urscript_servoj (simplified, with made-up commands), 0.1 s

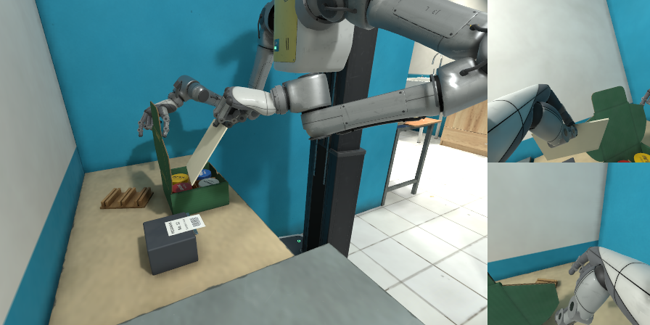R joints 11 14 -31 113 2 -65 73, 600 -71 206, 20 58 -79, 95 -32 0, 49, tips 11 6 134, 16 96 135, 7 47 80, -11 43 71. L joints -33 64 -22 135 -64 -28 131, 389 281 311, 59 -40 -71, -80 -15 -58, 0, tips 17 -39 134, 18 -53 135, 7 -48 68, -11 -47 60. Torso joints 892. Base. Camera 454 915 467, -18 -91 -38, -98 21 -2
right: servoj([0.1853, 0.2480, -0.5437, 1.9753, 0.0344, -1.1377, 1.2715])
right: rq_move(134)
right: set_thumb([0.011, 0.006, 0.134])
right: set_index([0.016, 0.096, 0.135])
right: set_middle([0.007, 0.047, 0.080])
right: set_ring([-0.011, 0.043, 0.071])
left: servoj([-0.5842, 1.1220, -0.3776, 2.3626, -1.1181, -0.4904, 2.2801])
left: rq_move(255)
left: set_thumb([0.017, -0.039, 0.134])
left: set_index([0.018, -0.053, 0.135])
left: set_middle([0.007, -0.048, 0.068])
left: set_ring([-0.011, -0.047, 0.060])
set_torso([0.892])
set_base([0.000, 0.000, 0.0000])

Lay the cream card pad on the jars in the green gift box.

right: servoj([0.1843, 0.2482, -0.5437, 1.9768, 0.0344, -1.1377, 1.2715])
right: rq_move(133)
right: set_thumb([0.012, 0.006, 0.134])
right: set_middle([0.007, 0.048, 0.080])
left: servoj([-0.5205, 0.9098, -0.5213, 2.2975, -1.3334, -0.5261, 2.2468])
left: set_thumb([0.019, -0.055, 0.128])
left: set_index([0.020, -0.043, 0.131])
set_base([0.000, 0.000, -0.0004])
